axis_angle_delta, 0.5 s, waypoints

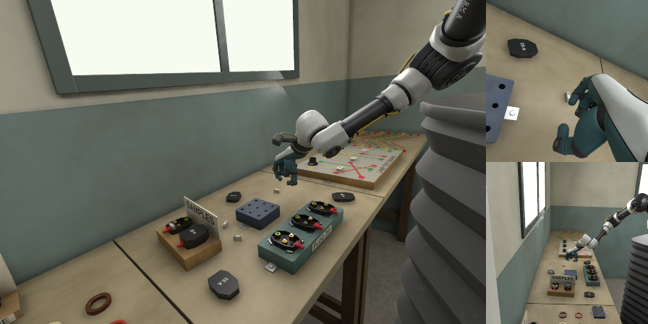R 283 -554 63, 4 5 -100, 57 -82 -2, 19, tips 17 23 107, 17 71 108, 6 43 74, -10 40 66, -21 39 59. Base. Camera 293 169 375, 16 -94 -30, -99 -14 -9

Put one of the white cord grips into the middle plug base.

position: -0.1 0.0 0.0; gripper: 2.0; thumb: 0.1 0.0 0.0; index: 0.0 0.1 0.0; middle: 0.0 0.0 -0.1; ring: 0.0 0.0 0.0; little: 0.0 -0.1 -0.1
base: -7.5 -5.6 5.5
